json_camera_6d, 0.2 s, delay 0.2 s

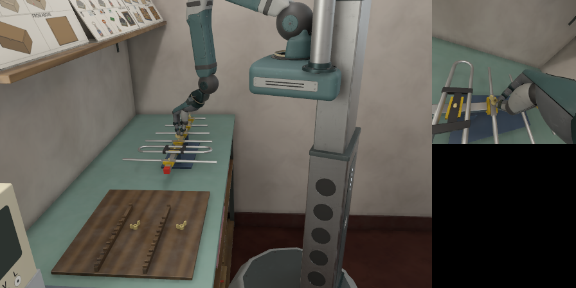R -143 -46 1427, -10 96 24, -76 -23 61, 0, tips 15 41 124, 16 53 125, 6 45 63. Base. Camera 623, -3 -92 -39
{"arm": {"position": [-0.143, -0.046, 1.427], "rotation": [-0.644, 0.127, -0.755, -0.759, -0.230, 0.609], "gripper": 0.000, "thumb": [0.015, 0.041, 0.124], "index": [0.016, 0.053, 0.125], "middle": [0.006, 0.045, 0.063]}, "base": [0.000, 0.000, 0.000]}

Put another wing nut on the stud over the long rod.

{"arm": {"position": [-0.143, -0.047, 1.430], "rotation": [-0.645, 0.132, -0.753, -0.758, -0.234, 0.609], "gripper": 0.000, "thumb": [0.016, 0.053, 0.119], "index": [0.018, 0.042, 0.121], "middle": [0.006, 0.045, 0.062]}, "base": [0.000, 0.000, 0.000]}
